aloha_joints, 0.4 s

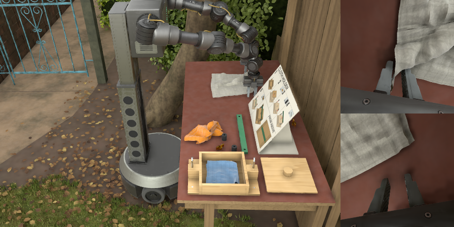R joints 76 -15 -142 25 -51 34 -123, 637 -72 821, 0 0 -100, 100 2 0, 28. L joints 79 2 -129 39 -55 22 49, 638 186 822, -3 0 -100, -100 -2 3, 17. Torso joints 824. Base. Camera 359 -1811 1968, -10 80 -59, 99 9 -5
[1.377, 0.039, -2.257, 0.679, -0.966, 0.392, 0.848, 0.16, 1.321, -0.254, -2.477, 0.428, -0.894, 0.598, -2.153, 0.25, 0.824, 0.000, 0.000, 0.000]

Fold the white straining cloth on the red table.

[1.376, 0.040, -2.250, 0.661, -0.931, 0.356, 0.845, 0.30, 1.334, -0.225, -2.397, 0.475, -0.883, 0.464, -2.165, 0.30, 0.824, 0.000, 0.000, 0.000]
